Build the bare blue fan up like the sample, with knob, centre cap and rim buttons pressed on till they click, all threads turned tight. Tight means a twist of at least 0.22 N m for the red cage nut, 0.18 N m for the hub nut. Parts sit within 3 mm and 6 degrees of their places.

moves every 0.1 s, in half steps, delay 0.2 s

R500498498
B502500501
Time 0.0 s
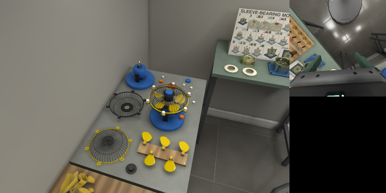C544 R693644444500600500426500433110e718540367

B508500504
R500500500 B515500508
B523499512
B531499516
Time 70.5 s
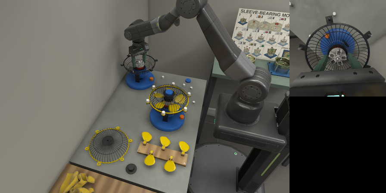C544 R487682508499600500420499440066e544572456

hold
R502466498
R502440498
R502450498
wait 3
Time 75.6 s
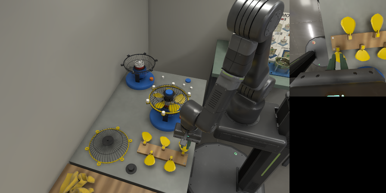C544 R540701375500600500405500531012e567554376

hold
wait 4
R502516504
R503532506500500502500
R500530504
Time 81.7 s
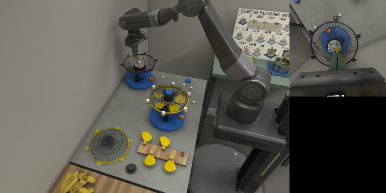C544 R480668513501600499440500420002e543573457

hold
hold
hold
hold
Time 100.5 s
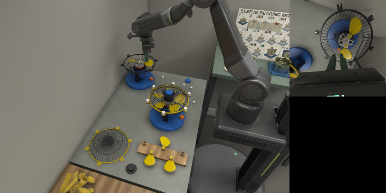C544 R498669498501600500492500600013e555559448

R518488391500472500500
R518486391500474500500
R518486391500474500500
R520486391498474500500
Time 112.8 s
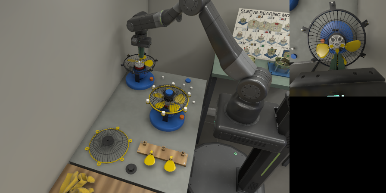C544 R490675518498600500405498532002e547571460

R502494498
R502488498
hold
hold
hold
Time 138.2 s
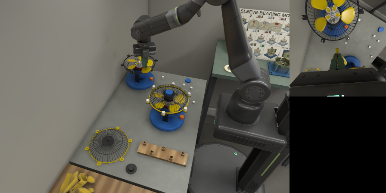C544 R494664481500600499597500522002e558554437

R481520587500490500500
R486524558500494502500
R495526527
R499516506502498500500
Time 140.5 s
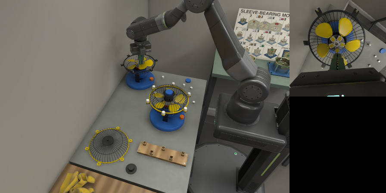C544 R490675499499600502595500531002e549564448

R502494500
R502488500
hold
R502494498
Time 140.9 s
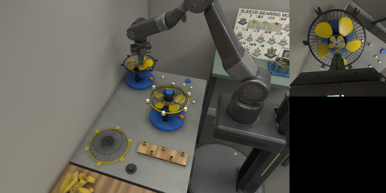C544 R490674499499600502595500531002e549563448

hold
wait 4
R502500500
R502502500
R502506500
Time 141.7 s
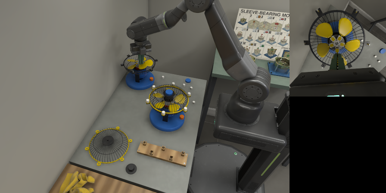C544 R490674499499600502595500531002e550563448

R502508498
R502506498
hold
R502500498500500498500
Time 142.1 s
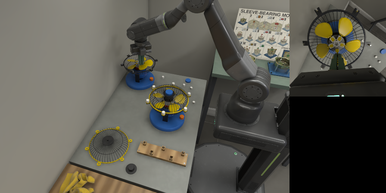C544 R490675499499600502595500531002e549564448

hold
hold
R502508498
R502516498498500500500
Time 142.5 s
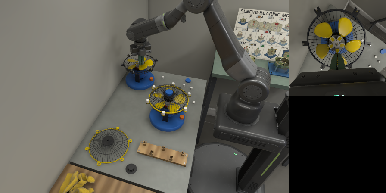C544 R490675499500600502595499531002e549564448

hold
R502504498
hold
hold
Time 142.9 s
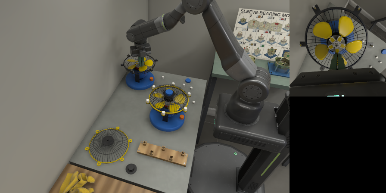C544 R490678499500600502595500531002e548565449

R502498498498500500511
hold
hold
hold
hold
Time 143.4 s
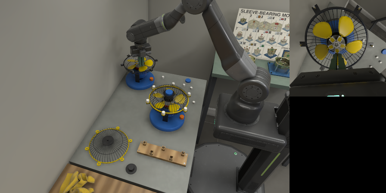C544 R490678499500600501595500531012e548565449

hold
R500482500500500500535
R502468496
R500458480
R499460458500496500500
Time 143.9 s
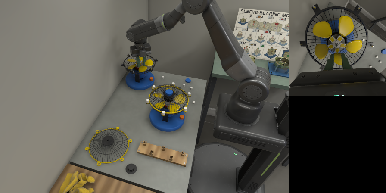C544 R490675499500600501595500531044e549564449

R496468428500492500500
R495480402500490500500
R494486388500490500500
R493490384500490500500
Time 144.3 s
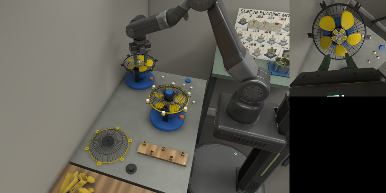C544 R489668488500600501594500534048e552558440

R493494384500488500500
R494496386500488500500
R494496386498488500500
R494498386498490500500
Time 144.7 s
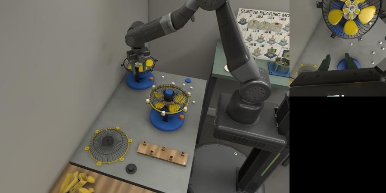C544 R487667464500600501591500542048e555553428

R494500386500490500500
R494504388500488500500
R494514388498488500500
R494520390498488500500
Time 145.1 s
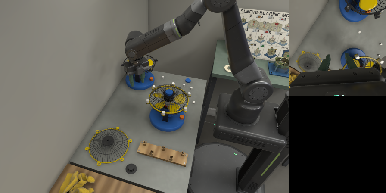C544 R486667439500600501587499549048e556552417

R494528392498490500500
R494536394498490500500
R495542396498488500500
R495544396500488500500
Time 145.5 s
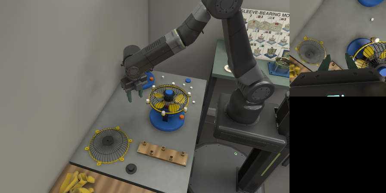C544 R484671419500600501583500555048e555553409

R495544398500490500500
R495546398498490500500
R495544398498488500500
R495544398498488502500
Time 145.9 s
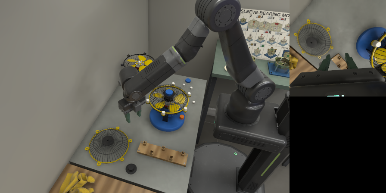C544 R482682394500600501578499563048e548560394

R495544398498488502500
R497546400498490500500
R495544402498490500500
R496542410498490500500
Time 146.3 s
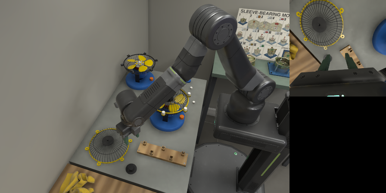C544 R481692371500600501572500569048e544568381

R497540440
R501534472500496500500
R501520492
hold
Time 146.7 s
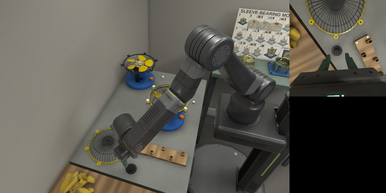C544 R480701355500600500568500573048e541576372

hold
hold
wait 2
R502498504
hold
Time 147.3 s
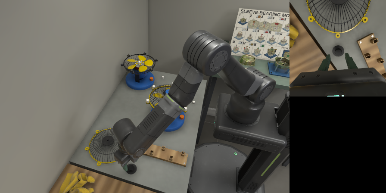C544 R480703355500600500568500574048e540576372

R502496504
hold
R502498502
hold
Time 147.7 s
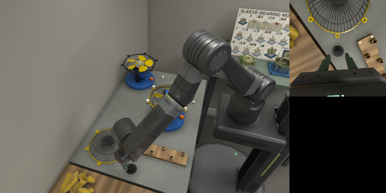C544 R480703355500600500568500574048e540576372

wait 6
R504522502
R504544502498502502500
R502546502
R502532502
R502516502
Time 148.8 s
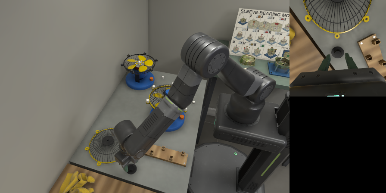C544 R480708355500600500568500573048e539579371

R502504500
hold
hold
R502498502500500500460
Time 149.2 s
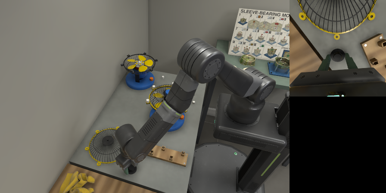C544 R480713355499600500568501573048e537582370

R502498502500500500460
R502498502500500500460
hold
R502498500500500500471
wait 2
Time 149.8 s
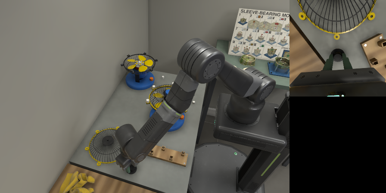C544 R480713355500600500568500573028e537582370

R502498502
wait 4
R502490502
R502480504
R502464520
R502452540
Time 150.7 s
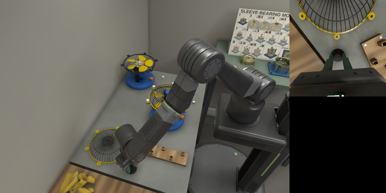C544 R480712355500600500568500573028e537581370

R506450570
R506454594
R505456604
R508458606
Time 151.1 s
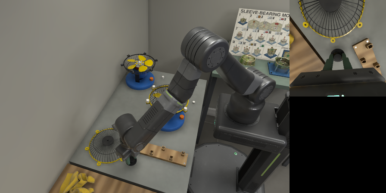C544 R480702366499600499568501573028e540572380

R508458606
R508456606
R508456606
R506456606
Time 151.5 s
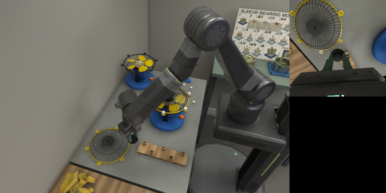C544 R481695386500600499568501573028e542566390

R506458606
R507458604
R507456604
R508456606
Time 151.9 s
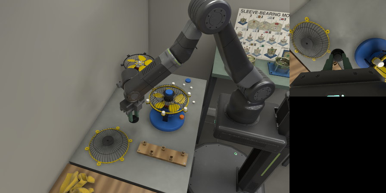C544 R482685411500600499568501573028e547559406

R508458606
R507458604
R507458604502500500500
R506458606
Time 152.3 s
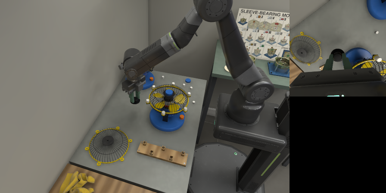C544 R484676433500600499568501573028e551555417

R506462606
R506468608
R508478610
R508486610
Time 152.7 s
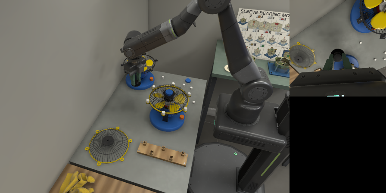C544 R484668456500600500568501573028e554554427

R506494610
R506502612
R508506612
R508506610
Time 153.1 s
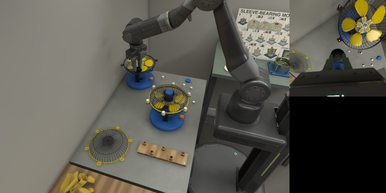C544 R486665480500600499568501573028e552558439

R507506602
R506510590
R505518560
R501524530
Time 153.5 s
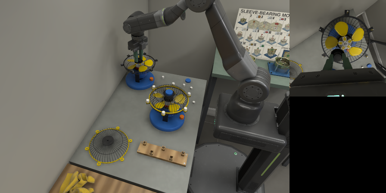C544 R487667502500600499568501573028e549565451

R501516510
hold
hold
hold
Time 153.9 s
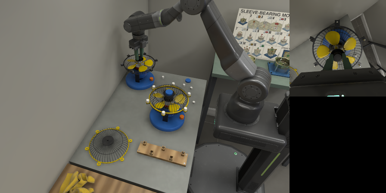C544 R487671509500600500568500573028e547568454

hold
hold
R502498496
R499498494
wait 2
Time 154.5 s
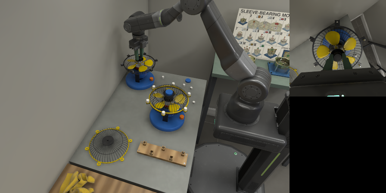C544 R487671509500600500568500573028e547568454

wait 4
R502506498
R504512498
R504512498
R502508498
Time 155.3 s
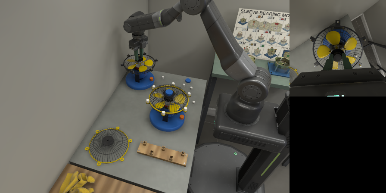C544 R487672508500600500568500573028e547568454

R500508498
R500508498
hold
R502500498
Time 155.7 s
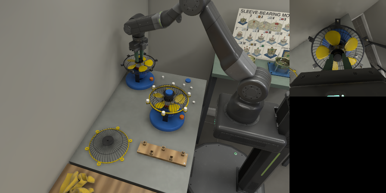C544 R487674508500600500568500573028e546569454

hold
hold
R502500498500546500500
R502500498500592500500
R502500498500612500500
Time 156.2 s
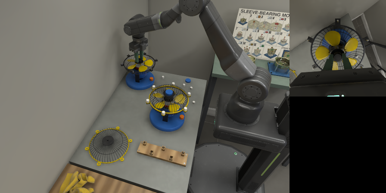C544 R487675509500600500571500571028e546569454

R502500498500614500500
R502500498500614500500
R502500498500614500500
R502500498500614500500
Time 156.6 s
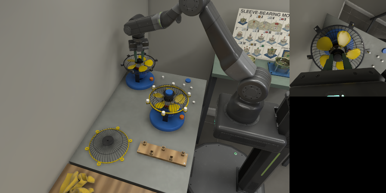C544 R487675509500600500600500497028e546569454

R502500498500614500500
R502500498500614500500
R504500498500614500500
R504500498500614502500
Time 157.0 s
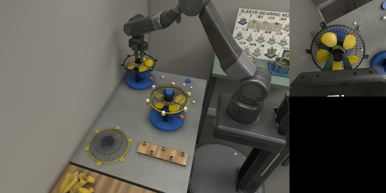C544 R487675509500600500573500431028e546569454

R504500498500614502500
R504500498500614500500
R504500498500614500500
R504500496500614500500
